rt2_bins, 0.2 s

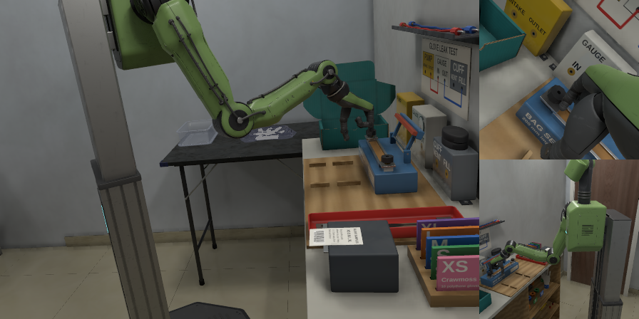R 567 -233 958, 0 0 -100, 97 -24 0, 36, tips 15 11 125, 14 81 125, 6 43 74, -10 40 66. Base. Camera -187 -1217 1317, 34 89 -31, 91 -39 -12

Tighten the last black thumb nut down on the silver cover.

0 128 137 128 126 128 136 167 128 128 128 129 127 128 128 128 128 128 128 128 128 128 128
